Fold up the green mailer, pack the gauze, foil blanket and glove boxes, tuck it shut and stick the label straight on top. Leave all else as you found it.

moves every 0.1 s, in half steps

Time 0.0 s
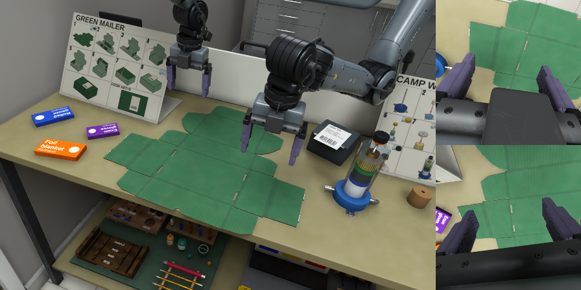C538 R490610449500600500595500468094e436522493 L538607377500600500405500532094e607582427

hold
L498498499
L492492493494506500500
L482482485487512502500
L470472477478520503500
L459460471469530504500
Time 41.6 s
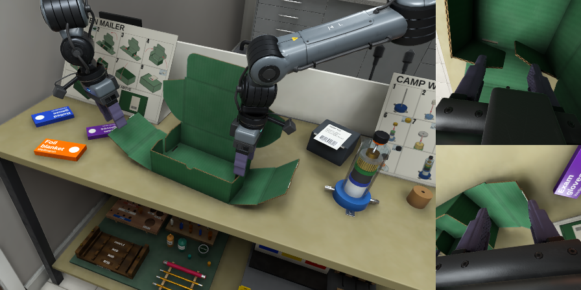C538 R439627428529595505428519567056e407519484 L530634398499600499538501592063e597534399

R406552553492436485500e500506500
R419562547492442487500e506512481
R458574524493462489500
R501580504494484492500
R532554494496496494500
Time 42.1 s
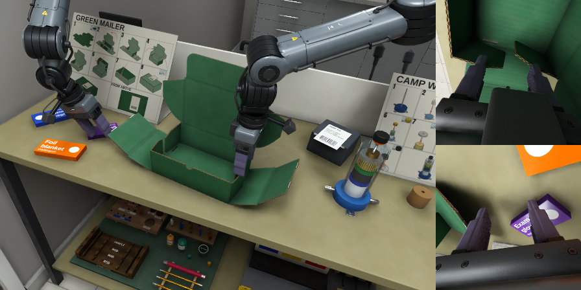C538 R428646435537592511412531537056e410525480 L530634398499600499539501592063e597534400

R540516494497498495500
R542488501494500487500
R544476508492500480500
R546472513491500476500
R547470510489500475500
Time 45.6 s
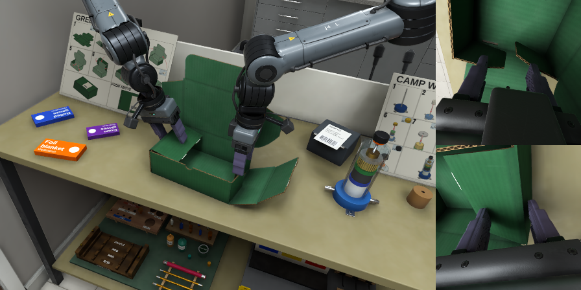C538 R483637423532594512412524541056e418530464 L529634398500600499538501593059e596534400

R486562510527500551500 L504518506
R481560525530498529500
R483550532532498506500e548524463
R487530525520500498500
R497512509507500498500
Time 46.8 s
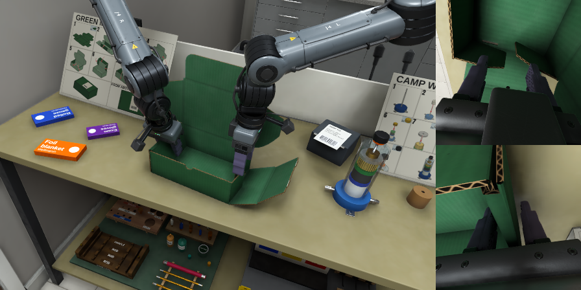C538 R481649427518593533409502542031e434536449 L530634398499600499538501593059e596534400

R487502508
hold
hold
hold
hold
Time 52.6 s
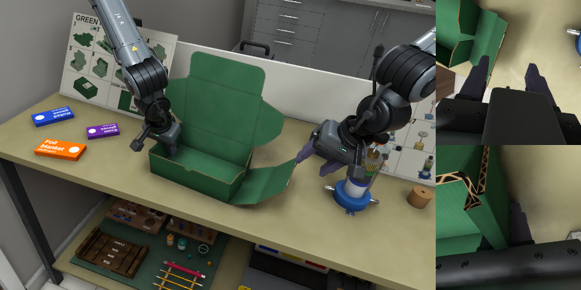C538 R479651428515594532409500542014e434537449 L569620385471589536588539473056e638517401

R508522513 L515568501507528528500
L506550506505514516500
L503516503
L504502501500500500500
hold
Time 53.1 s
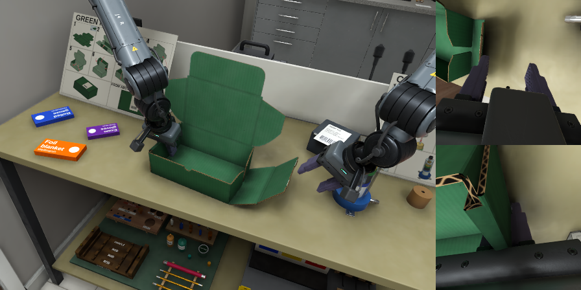C538 R479651428514594531409500542014e434537449 L570629385465583543577552464056e635523401

hold
L503500503
hold
L503514503
L500538506503500503500
L489542513503500505500
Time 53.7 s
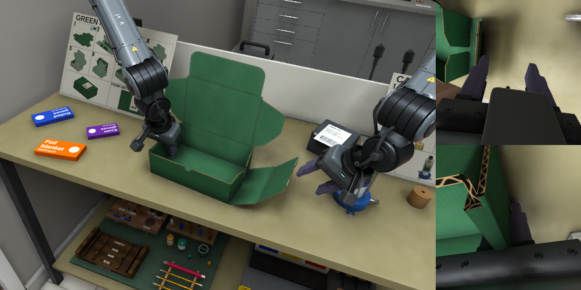C538 R479651428514594531409500542014e434537449 L570633385464582544577553464056e633526401

L472526520501500504500
L458504526
L448488529
L441476531
L430474538e481492494
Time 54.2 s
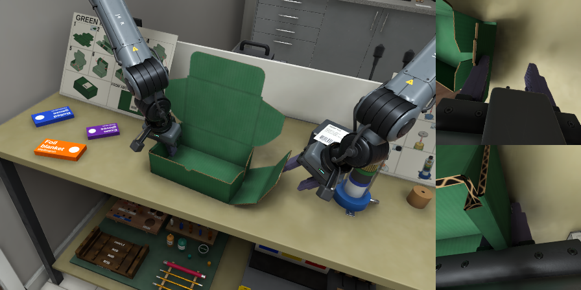C538 R479651428514594531409500542014e434537449 L558633390462582544576554464056e630529400

L427476541e473492491
L435474535501498496500
L433478535499500496500
L431484536497500495500
L433500536497500495500
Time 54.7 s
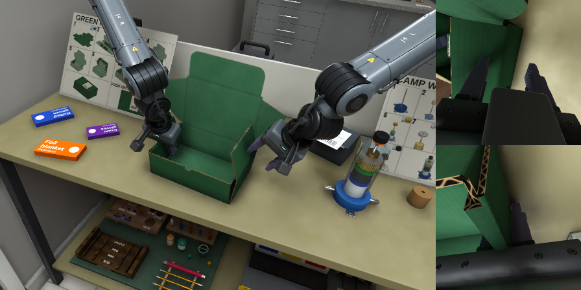C538 R479651428514594531409500542014e434537449 L538627400465583543577552464056e620528398

L438522534496500492500
L452542528491500478500
L472554520481500456500
L495562509474500445500
L515566499474500445500
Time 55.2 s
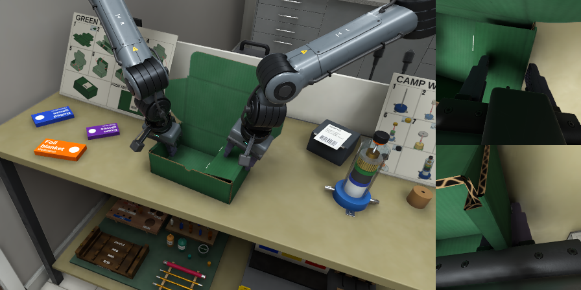C538 R479651428514594531409500542014e434537449 L527637405491595531589522459056e594530399

L528562499483500450500
L535548503497500453500
L533536509506500456500e381532572
L520520511505500472500
hold
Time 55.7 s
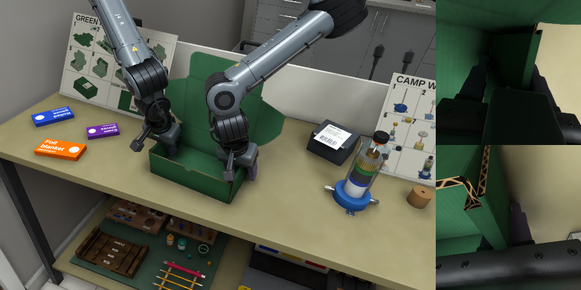C538 R479651428515594531409500542014e434538449 L532649406527592528590486458056e565538413

hold
L506502500501500498500
hold
hold
R508522515506500496540 L509502503497500495460
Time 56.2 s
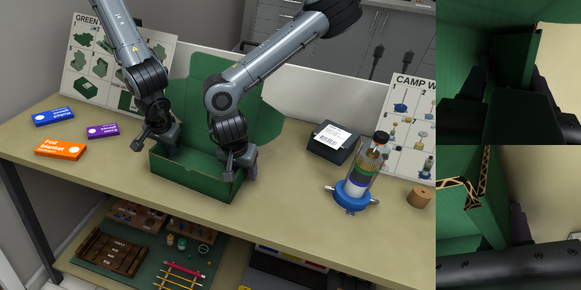C538 R479651428514594531409500542014e434537449 L533649406529592528590485458056e564538414

R509524516506500496540 L512500502496498492460
R509524516507500498540 L509500503497498495460
R509524518507500498540 L510502501
R509522518508500496540
R509522518509500497528 L510502501501500498460
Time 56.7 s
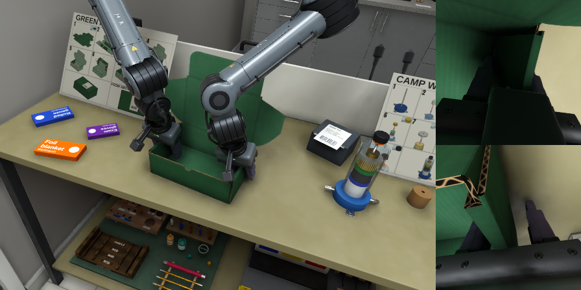C538 R479651428515594530409500542057e434538450 L532649406530591527590482459041e562538415

L518502498499500497490
R509522518 L513502500497500495490
L507502504500500500490
L499504508506502508490
L499504508508502513491
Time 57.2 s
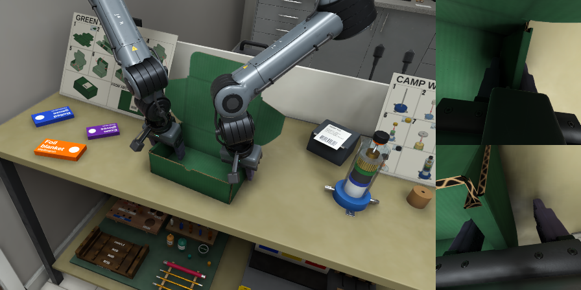C538 R479651427515594530410501543070e433538450 L534649405523592530591491459031e569537410

L501504509508500515476
L505502504505500510500
hold
hold
hold
hold
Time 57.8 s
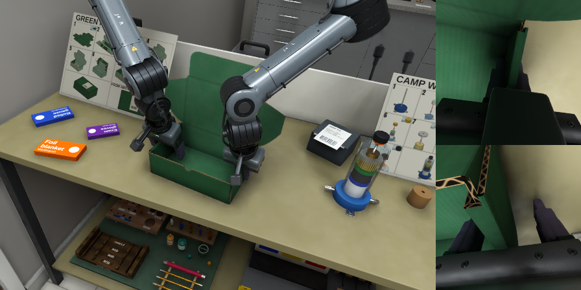C538 R479651427515594530410500543070e433538450 L533649406516593534591500458013e574537407

R506506519 L503502505500500500507
R508488520 L503504503
R507458517 L503506503
R501426503 L503510503
R491404497501502498500e468444508 L503514505
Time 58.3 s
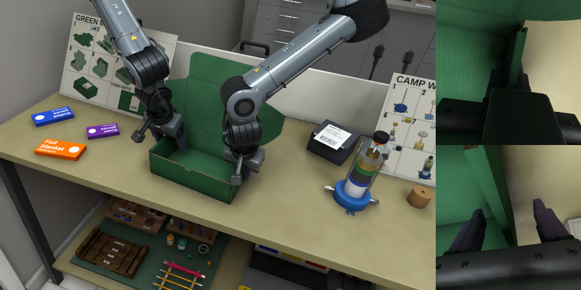C538 R480642430515593533409500542070e430533451 L533649406516593534591500458013e574537407

R478402501500504500500 L503516505
R440434503497508503500 L504520508500500500507
R404472503494510506500 L506522508
R387496510494512506500 L505518510
R385506514492514506500 L507518511
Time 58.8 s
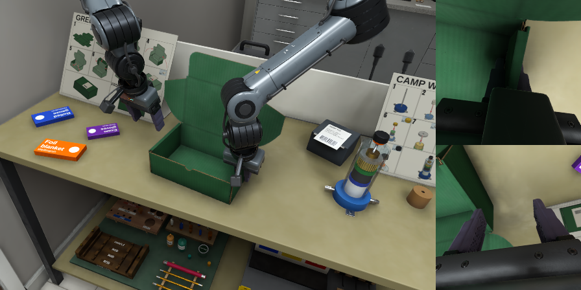C538 R461627430515595528413499549070e417521463 L533650405515593533591500458014e574538408

R387514527491516508500
R392516539491514508500e462484576
R395516549491514508500
R396516552491514508500
R397518554493514508500
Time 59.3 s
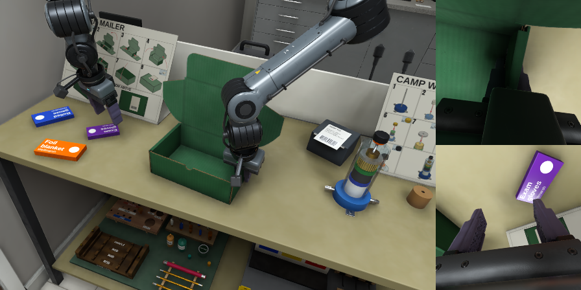C538 R430631440511598517421498561070e407518484 L533651405515593532591500458014e575538408

R398516552491514508500
R398516552491514508500
R397516554491514508500
R398516552491514508500
R398516552491514508500
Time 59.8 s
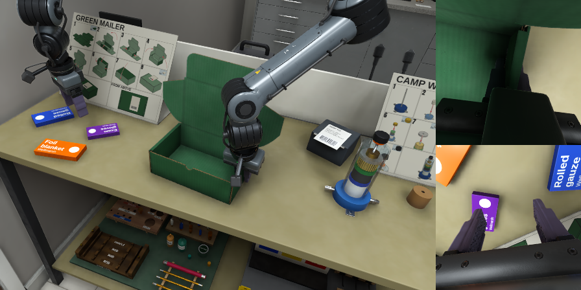C538 R402635453506599508430499572070e404517503 L533651405515593532591500458014e575538408

R401516551491514508500
R407516549493512508500 L506516513
R418514544493512508500 L506518513
R431512536494510506500 L508520513
R458506524
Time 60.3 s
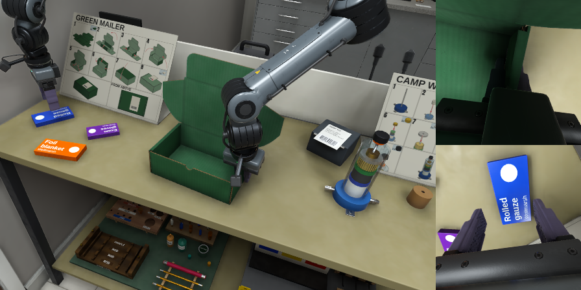C538 R377639465500600500439500579070e404516511 L533651405515594532591500458014e575538408

R488502511
R501502504 L508520513505500497500
hold
hold
hold
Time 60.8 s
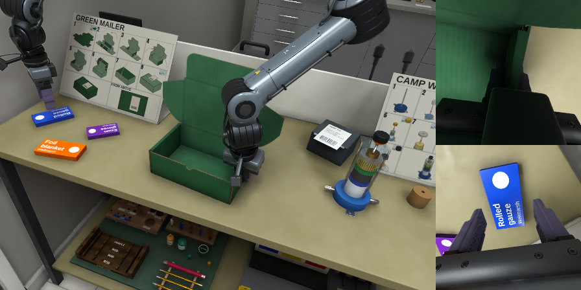C538 R375639466500600500439500579070e404517511 L533651405515594532591500458014e575538408

hold
hold
R503500503
hold
R501500504
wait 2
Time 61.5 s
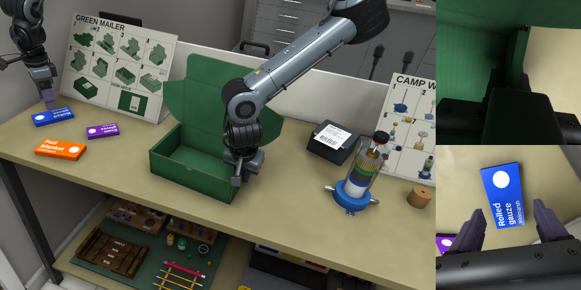C538 R376639466500600500439500579070e404517511 L533651405515594532591500458014e575538408

R504532501500502500497 L508520515505500497540
R507560498500502500496e502520456 L509522516505500497540
R509564499e505524455 L509522516507500498540
R502550501 L509522516507500498540
R501532509500500500497 L509522516507500498540
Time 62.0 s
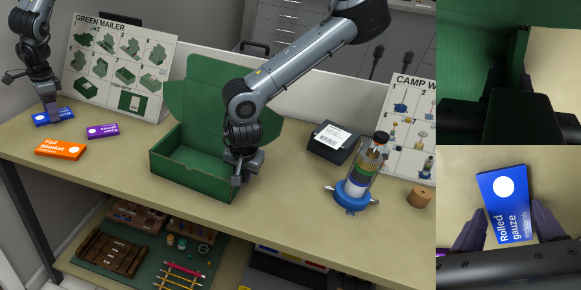C538 R377651465500600500440500580066e404522502 L533651405514594531591500458026e575538407

L511522516508500496540
R500500506500500500497
R501500504
R501502504500500500497
hold
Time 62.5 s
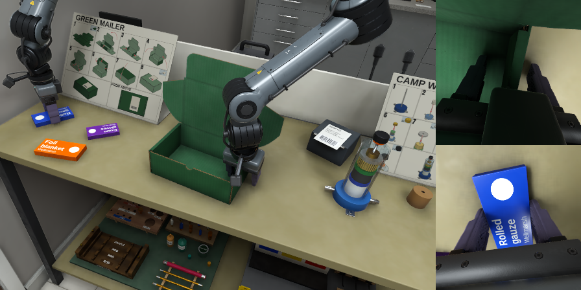C538 R377653465500600500440500580059e405523502 L533651405514594531591501458066e576538407

hold
hold
R503464503 L511482516
R511428499500502500500 L511440516
R534416488500508500500 L504402508505498497500
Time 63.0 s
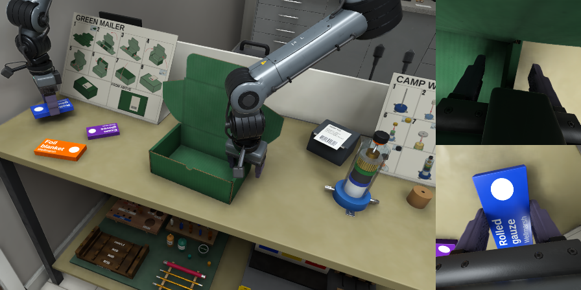C538 R378642465500600500441500581059e404518507 L534643408515593533591500458066e578534405

R564424473500516500500 L502380494503492499500
R591450461500522500500 L507376485501472498500e558426465
R605476457501526498500 L508384482499450497500e572424469
R610490455501528498500 L511394474497434497500e582438475
R612492455500528500500 L510404472497426497500e590456484
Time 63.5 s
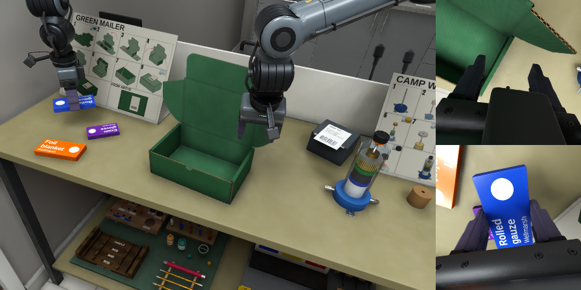C538 R405632454500600500461500592059e403514512 L536611403502594534600498498066e596515396

R612492455500526500500 L510412476496426499500e594470491
R610492457501526498500 L513420481496426499500e589462498
R608492456501528498500 L521438494496426499500e590468501
R610490457500528500500 L527458513496426499500
R611492457500528500500 L534484537495426496500
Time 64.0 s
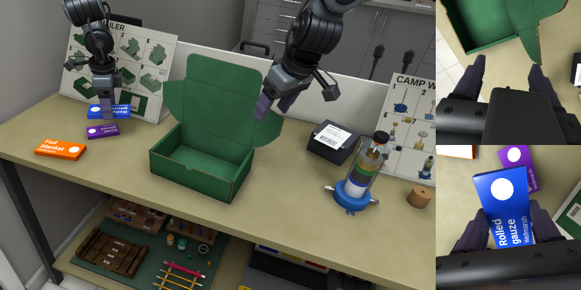C538 R435629442500600500486500599059e404517497 L541594402482595524577499564066e622507396

R610492457501528498500 L540504551497428497500
R608492456501526498500e528518406 L537512553496438499500
R609496452500526500500e534516400 L531514544498452499500
R606498449500528500500 L517510525500472500500
R606498449500528500500 L506504508
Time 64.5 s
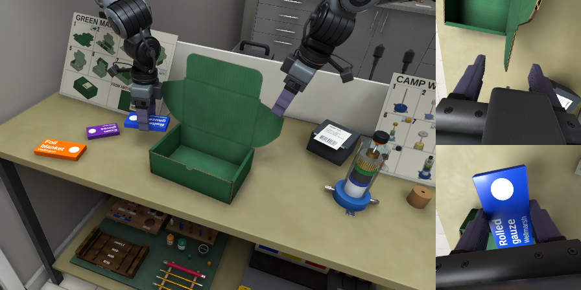C538 R465628429500600500512500599059e413523472 L549597413475596512542500591066e638513400

R606498447500528500500 L500500500500500500500
R606500447500528500500e569522407 L500500500
R606500449501528498500e578520412
R602504448500526500500e579520423
R588528458500522500500
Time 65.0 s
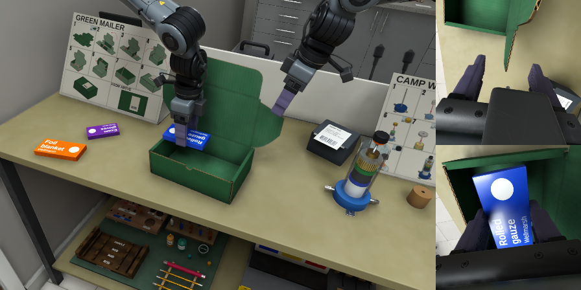C538 R494629415500600500536500593059e432529447 L549597413475596512543500590066e638513400

R570554469500518500500
R537578483500510500500
R511588493
R498580499
R496562501
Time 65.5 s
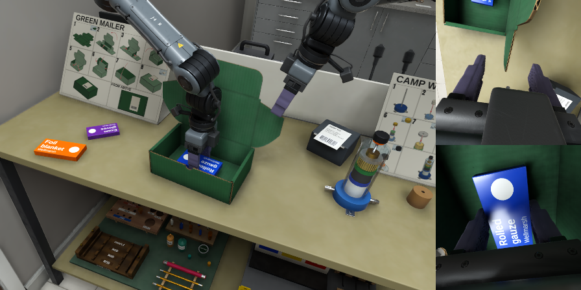C538 R501649412500600500542500591059e446542442 L549597413475596512543500590066e638513400

R497534501
hold
R498502499498500499496
R498502499500500500509
hold
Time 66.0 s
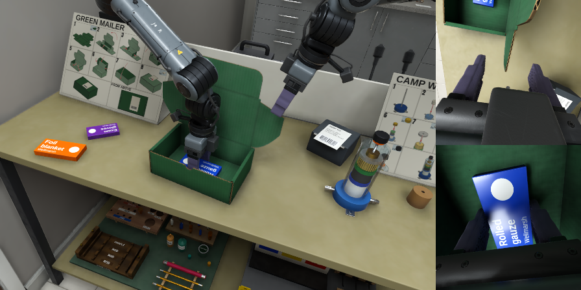C538 R501652412500600500542500591059e446544443 L549597413475596512543500590066e638513400

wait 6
L499502497
hold
hold
hold
R500500500500500500515
hold
hold
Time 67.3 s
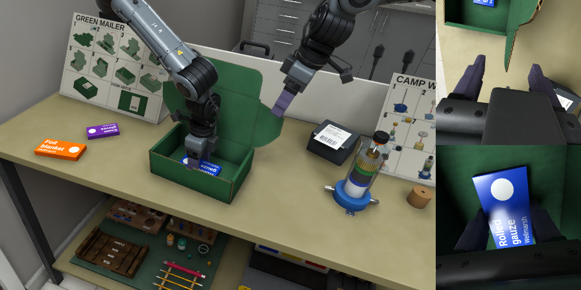C538 R501652412500600500542500591059e447544443 L549597413475596512543500590066e638514400

hold
hold
hold
R498478499e493484496
R500440500e481464494
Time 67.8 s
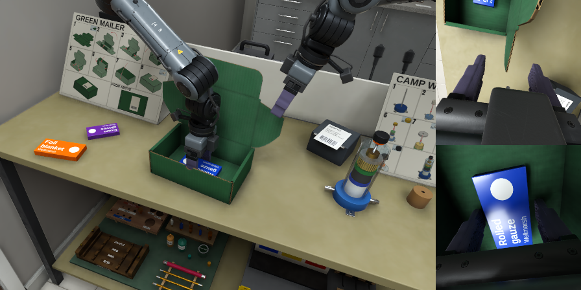C538 R501650412500600500542500591074e446543443 L549597413475596512543500590066e638514400

R496408501e470450496
R490390505e465442499
R462408519500498500500
R422448537500494500500
R395480553502490501500 L497500501
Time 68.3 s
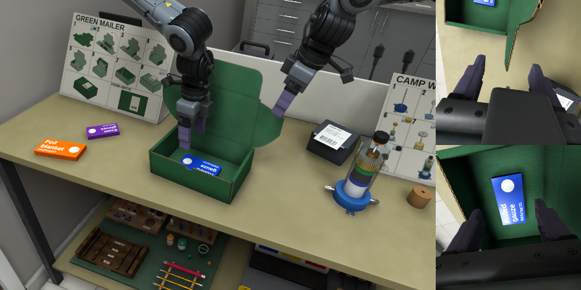C538 R493627416500600499540501591074e432530447 L549597412475596512543500590066e638514400

R388496557502490501500
R387502555500490500500e423474592
R387506555500490500500
R385506546500490500500 L500500500
R384510532500490500500
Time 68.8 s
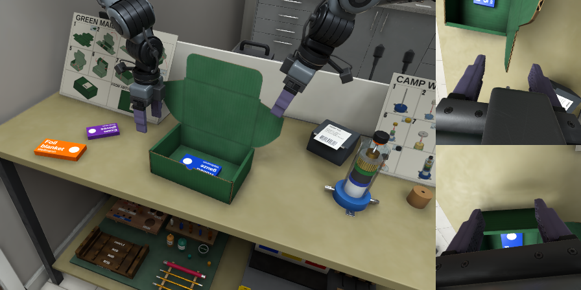C538 R461627430500600500531500595074e412523473 L549597412475596512543500590066e638514400

R381516515500490500500
R379520495500490500500e482484547
R379522483500490500500
R379524476500490500500
R381526479500490500500
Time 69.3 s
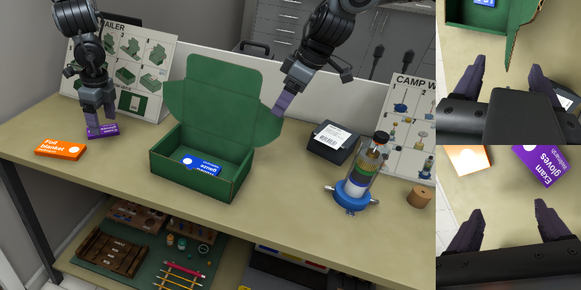C538 R428633429501600500522500598074e407521486 L549597412475596512543500590066e638514400

R381524477499490502500
R388522477499490502500
R401520479499490502500
R430514487
R470506494500498500500
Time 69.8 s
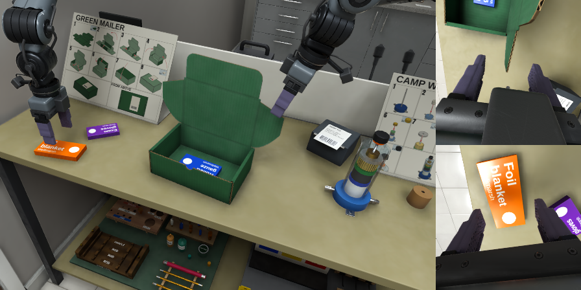C538 R400639424500600500514500599074e409523481 L549597412475596512543500590066e638514400

R494502498
hold
hold
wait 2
R499500497
R499500496
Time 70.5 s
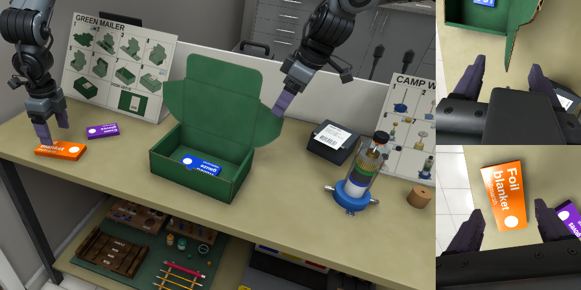C538 R399639423500600500514500599074e409523481 L549597412475596512543500590066e638514400

Re501494496
hold
hold
R503530499500500500497
R505558497500500500496
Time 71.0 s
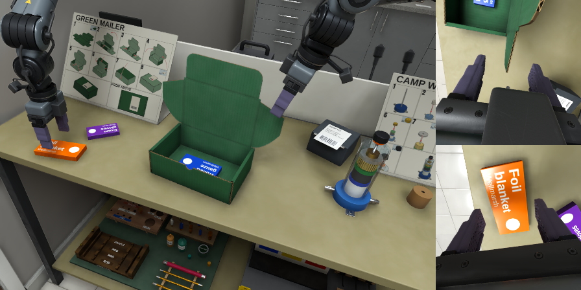C538 R399643423500600500513500599074e410524479 L549597412475596512543500590066e638514400

R507564498
R503552499499500502497
R500530500
R500508500500500500497
hold
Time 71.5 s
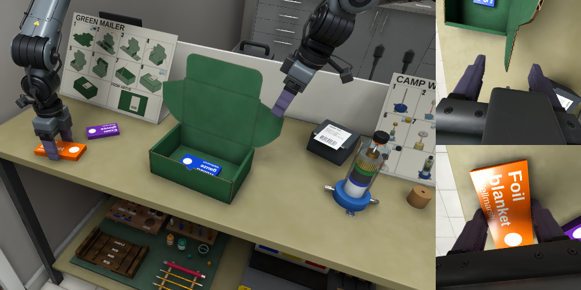C538 R400653422500600500513500599064e413531475 L549597412475596512543500590066e638514400

R498498499500500500497
hold
R500500500500500500497
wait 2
R502462501500502500496
R511424504500502500509
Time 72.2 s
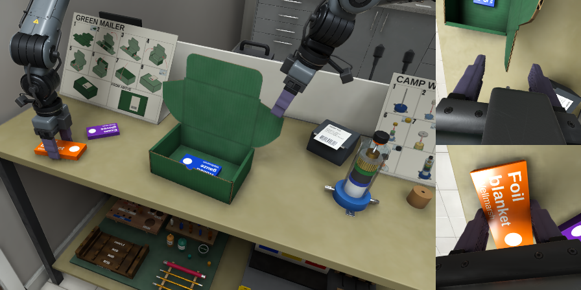C538 R401649423500600500514500599060e412529476 L549597412475596512543500590066e638514400

R537410508500504500500
R572422518500506500500e476454545
R602448524501508498500e485470531
R615472528501508498500e494490519
R619482528500508500500e499498504
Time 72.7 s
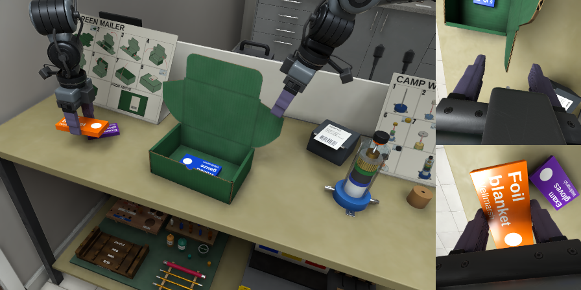C538 R421632428500600499520501598060e407520486 L549597412475596512543500590066e638514400

R619486528500510500500
R621486524501510498500
R621486516501510498500
R620490496503510499500
R618494474503510499500e538520412
